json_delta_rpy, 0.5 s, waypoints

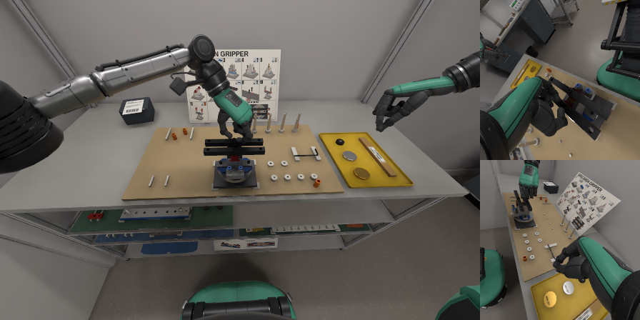R 475 -398 204, -24 25 -94, 72 70 0, 0, tips 10 45 124, 21 48 124, 6 44 69, -10 41 61, -22 40 55. L 500 -10 150, 3 6 -100, 47 88 7, 4, tips 17 -32 106, 18 -60 108, 7 -43 69, -10 -41 61, -22 -40 56. Base. Head -3 40. Camera 146 -5 457, 67 -4 -74, -5 -100 1

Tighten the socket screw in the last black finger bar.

{"right": {"position": {"x": 0.1, "y": 0.0, "z": -0.1}, "thumb": {"thumb_x": 2.0, "thumb_y": 1.6, "thumb_z": 0.0}, "index": {"index_x": -0.1, "index_y": -0.8, "index_z": -0.3}, "middle": {"middle_x": 0.0, "middle_y": 0.0, "middle_z": -0.2}, "ring": {"ring_x": 0.3, "ring_y": 0.3, "ring_z": 0.5}, "little": {"little_x": 0.3, "little_y": 0.1, "little_z": 0.0}}, "left": {"position": {"x": -0.2, "y": 3.1, "z": -0.1}, "rotation": {"roll": -0.4, "pitch": 0.2, "yaw": 45.2}, "grip": 0.04, "thumb": {"thumb_x": 0.0, "thumb_y": -0.8, "thumb_z": -0.1}, "index": {"index_x": -0.5, "index_y": 0.0, "index_z": -0.1}, "middle": {"middle_x": 0.0, "middle_y": 0.1, "middle_z": 4.6}, "ring": {"ring_x": 0.0, "ring_y": 0.0, "ring_z": 3.6}, "little": {"little_x": 0.0, "little_y": 0.0, "little_z": 2.4}}, "base": {"forward": -0.1, "left": 0.0, "turn_left": 0.0}}
